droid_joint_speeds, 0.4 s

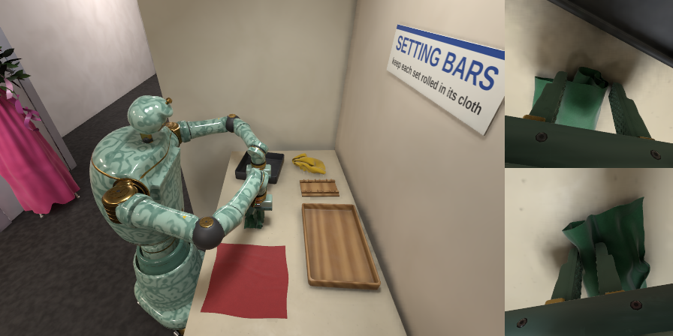R joints 100 25 -91 94 121 -107 14, 528 -87 17, 0 0 -100, -100 3 0, 17. L joints 101 30 -92 97 -125 106 123, 524 117 19, -1 0 -100, 100 -1 -1, 49. Torso joints 226. Base. Camera 577 -816 786, -7 82 -57, 100 5 -5

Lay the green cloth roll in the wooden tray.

[0.00, 0.00, 0.00, 0.00, 0.00, 0.00, 0.00, 0.91, -0.02, 0.00, 0.00, -0.01, -0.01, -0.02, 0.01, 0.56, 0.000, 0.000, 0.000, 0.000]
